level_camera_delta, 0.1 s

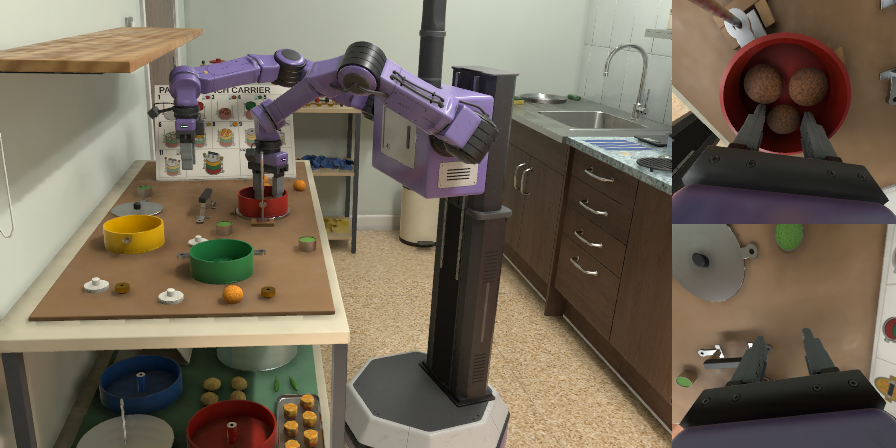R -387 425 1693, 0 100 0, -10 0 100, 50. L -165 491 1608, 0 100 0, -84 0 54, 50. Base. Camera 536, 1 33 94, 100 -2 0

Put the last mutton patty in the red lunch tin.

R500500500 L492447497500493500501 B500500500
